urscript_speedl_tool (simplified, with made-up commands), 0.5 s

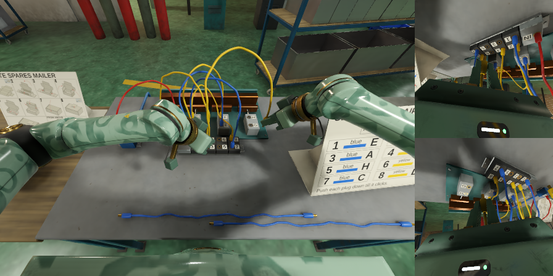R 199 377 371, -36 81 46, -79 -1 -61, 14. L -2 399 305, 40 82 42, -71 0 70, 14. Base. Head 0 52. Camera 572, 0 78 62, 100 0 0

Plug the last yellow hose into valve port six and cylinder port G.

right: speedl(in_tool([-0.033, -0.111, 0.095, 0.57, 0.01, 0.83]), a=5)
right: rq_move(255)
left: speedl(in_tool([-0.067, 0.046, 0.185, 0.01, 0.00, -0.01]), a=5)
left: rq_move(255)
set_base([0.000, 0.000, 0.000])
set_head([0.00, 0.00])
